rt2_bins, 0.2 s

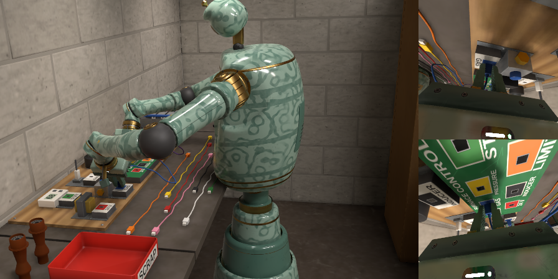R 485 43 56, 1 58 -81, -100 2 0, 15. L 429 246 57, 1 -58 -82, 100 -1 2, 15. Base. Camera -165 1532 641, 20 -93 -31, -98 -20 -4

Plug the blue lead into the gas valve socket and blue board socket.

0 128 128 134 128 128 128 255 127 128 134 128 128 128 255 128 128 128
